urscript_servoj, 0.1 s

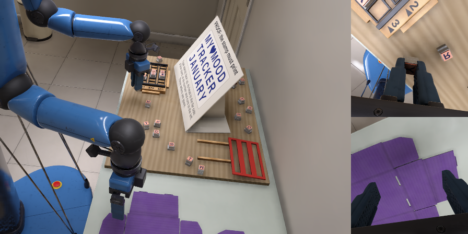R joints 43 -9 109 0 -100 -13, 300 -420 127, 0 0 -100, 50 87 0, 94. L joints -18 4 87 0 -91 -143, 443 94 83, 0 0 -100, 32 -95 0, 17. Torso joints 831. Base. Camera 198 -880 839, 30 68 -67, 95 -30 12
servoj([0.7496, -0.1548, 1.9014, 0.0018, -1.7450, -0.2285]) # right
rq_move(0) # right
servoj([-0.3193, 0.0764, 1.5149, 0.0038, -1.5898, -2.4955]) # left
rq_move(209) # left
set_torso([0.831])
set_base([0.000, 0.000, 0.0000])

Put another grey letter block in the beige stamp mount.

servoj([0.7476, -0.1534, 1.8995, 0.0012, -1.7451, -0.2266]) # right
servoj([-0.2487, 0.1641, 1.4419, -0.0043, -1.6083, -2.2783]) # left
rq_move(255) # left
